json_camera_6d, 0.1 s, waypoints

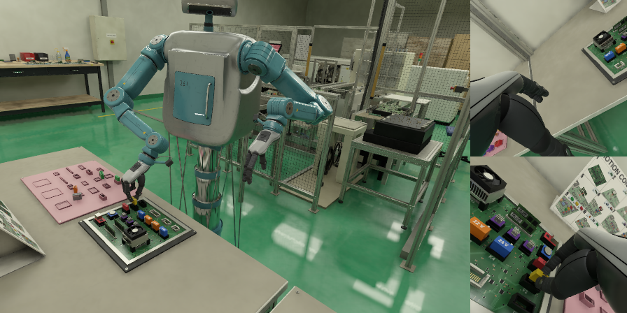R -377 154 1073, -11 93 34, -71 17 -68, 0, tips 15 37 124, 16 56 125, 7 45 62. L 66 50 924, -6 92 38, 52 -29 80, 96, tips 15 12 123, 21 -106 124, 4 -106 125. Base. Camera 622, 6 -92 -38
{"right": {"position": [-0.377, 0.154, 1.073], "rotation": [0.697, 0.314, -0.645, -0.710, 0.170, -0.684], "gripper": 0.000, "thumb": [0.015, 0.037, 0.124], "index": [0.016, 0.056, 0.125], "middle": [0.007, 0.045, 0.062]}, "left": {"position": [0.066, 0.050, 0.924], "rotation": [-0.849, -0.249, 0.466, 0.525, -0.293, 0.799], "gripper": 0.096, "thumb": [0.015, 0.012, 0.123], "index": [0.021, -0.106, 0.124], "middle": [0.004, -0.106, 0.125]}, "base": [0.000, 0.000, 0.000]}

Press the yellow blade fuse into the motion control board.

{"right": {"position": [-0.377, 0.157, 1.074], "rotation": [0.705, 0.306, -0.640, -0.703, 0.182, -0.687], "gripper": 0.000, "thumb": [0.016, 0.049, 0.120], "index": [0.018, 0.044, 0.121], "middle": [0.007, 0.045, 0.062]}, "left": {"position": [0.066, 0.050, 0.924], "rotation": [-0.849, -0.249, 0.466, 0.525, -0.293, 0.799], "gripper": 0.096, "thumb": [0.015, 0.012, 0.123], "index": [0.021, -0.106, 0.124], "middle": [0.004, -0.106, 0.125]}, "base": [0.000, 0.000, 0.000]}
